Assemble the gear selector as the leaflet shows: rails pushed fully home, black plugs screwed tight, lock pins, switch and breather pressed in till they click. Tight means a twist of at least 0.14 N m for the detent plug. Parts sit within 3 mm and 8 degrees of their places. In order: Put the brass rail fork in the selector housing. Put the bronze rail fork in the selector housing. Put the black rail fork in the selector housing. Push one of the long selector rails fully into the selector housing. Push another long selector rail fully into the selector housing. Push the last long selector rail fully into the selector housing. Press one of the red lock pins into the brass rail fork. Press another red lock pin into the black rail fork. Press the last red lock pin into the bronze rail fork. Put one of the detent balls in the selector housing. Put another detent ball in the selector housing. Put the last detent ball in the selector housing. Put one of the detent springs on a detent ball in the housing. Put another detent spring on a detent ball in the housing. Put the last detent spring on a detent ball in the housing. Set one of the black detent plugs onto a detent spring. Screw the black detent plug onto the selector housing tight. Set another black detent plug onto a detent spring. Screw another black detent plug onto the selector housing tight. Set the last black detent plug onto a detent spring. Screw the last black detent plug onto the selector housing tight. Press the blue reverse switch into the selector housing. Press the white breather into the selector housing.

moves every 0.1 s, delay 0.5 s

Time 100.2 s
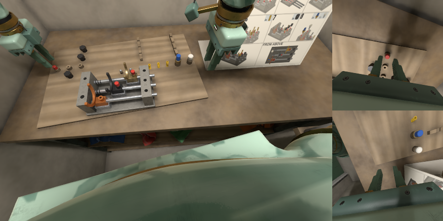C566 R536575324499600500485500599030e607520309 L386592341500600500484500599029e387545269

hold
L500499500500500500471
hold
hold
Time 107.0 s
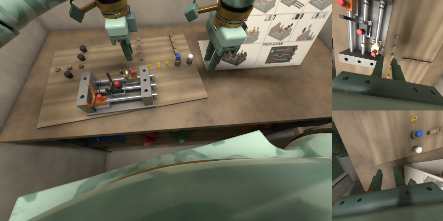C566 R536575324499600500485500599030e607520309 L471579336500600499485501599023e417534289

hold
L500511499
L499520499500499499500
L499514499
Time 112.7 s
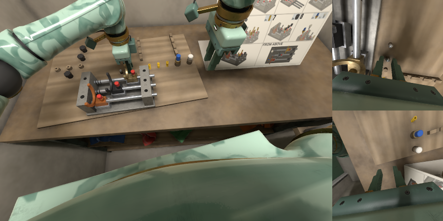C566 R536575324499600500485500599030e607520309 L464599339500600500484500599022e414548287

hold
L500492499
L500480499
L501464498
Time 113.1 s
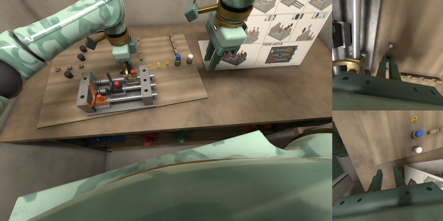C566 R536575324499600500485500599030e607520309 L464599340501600501484500599009e414548287

L503449496
L511450485
L524467469e499476500
L532486457e502487501
L536499452
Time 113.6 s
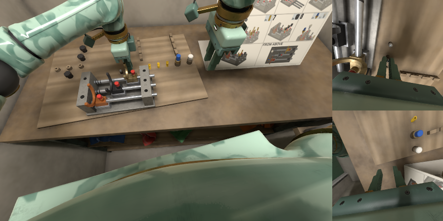C566 R536575324499600500485500599030e607520309 L464595339501600501484499599008e414545287

L532508457
L521516471
L512516484
hold
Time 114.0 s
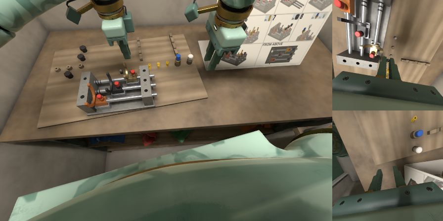C566 R536575324499600500485500599030e607520309 L469576333501600501484499599008e413532288

hold
L500500499
hold
L500502499
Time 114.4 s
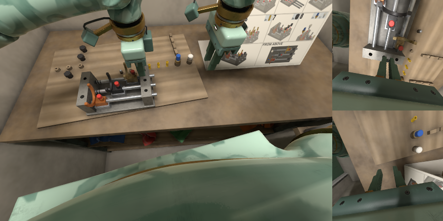C566 R536575324499600500485500599030e607520309 L482579316500600501484499599008e415531289

L500506500
L500507500
L500504500
hold
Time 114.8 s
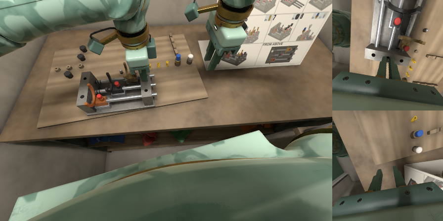C566 R536575324499600500485500599030e607520309 L483581314501600501484500599008e416532289

hold
L500499499500500501514
hold
hold
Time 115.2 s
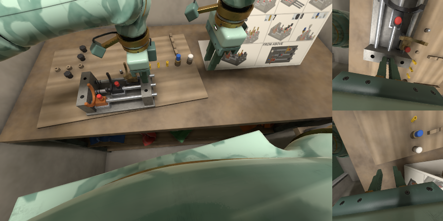C566 R536575324499600500485500599030e607520309 L483583314501600500484500599008e416534289

hold
L499498500
L495490504
L487482510
L473483521
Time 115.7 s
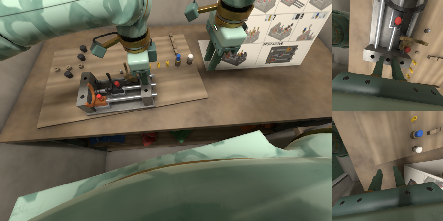C566 R536575324499600500485500599030e607520309 L483583314500600500484500599022e416533289

L459489532e480503491
L452495538e482509492
L453501538
L463520530
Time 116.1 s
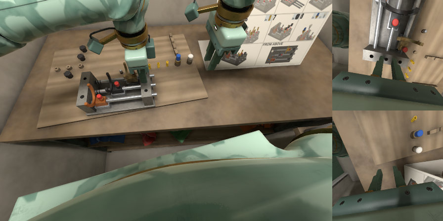C566 R536575324499600500485500599030e607520309 L482580316500600500484500599022e415532289

L474537520
L486539510
L495531503
L500518500
